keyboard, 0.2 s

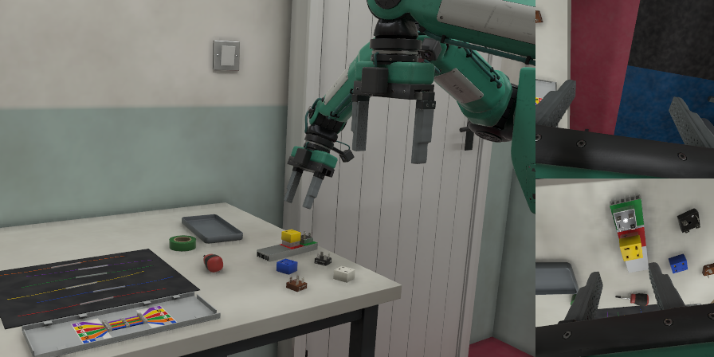R 82 310 1286, -31 92 -24, 63 1 -78, 54. L 175 114 806, 0 100 0, 54 0 -84, 110. Camera 427, 1 20 98, 100 -3 0

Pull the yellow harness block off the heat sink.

R> a4 f12 s17 k1 q1 j2
